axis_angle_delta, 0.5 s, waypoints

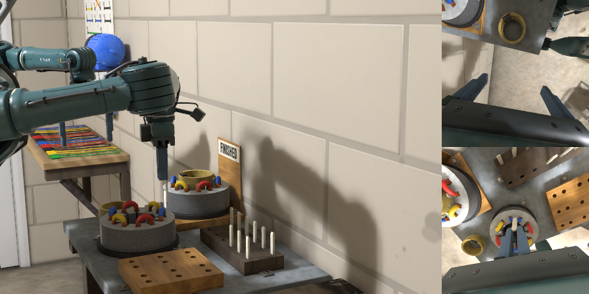R 443 -70 1017, 0 0 -100, -21 -98 0, 9. L 348 268 1047, 2 1 -100, -100 0 -2, 110. Base. Camera -1 -1438 1367, 39 90 -20, 92 -40 -2

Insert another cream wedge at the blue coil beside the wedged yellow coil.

right position: -1.6 2.0 -0.6; rotation: 0.22 0.41 -0.89 0.8; gripper: 0.0
left position: 0.0 0.0 0.0
base: 0.0 0.0 0.0
